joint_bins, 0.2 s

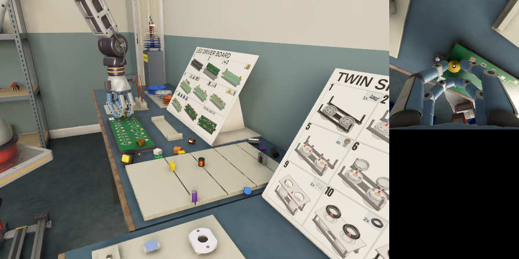R joints 14 27 125 -1 28 92, 729 -109 34, 0 -1 -100, -26 -96 0, 18, tips 18 -17 146, 18 17 146, -18 5 142, -18 -5 142. Torso joints 361. Base. Camera -45 -692 339, 87 32 -37, 35 -94 0

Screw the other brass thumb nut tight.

128 128 128 128 128 130 6 128 128 128 128 128 128 128 128 128 128 128 128 128 128 128 128
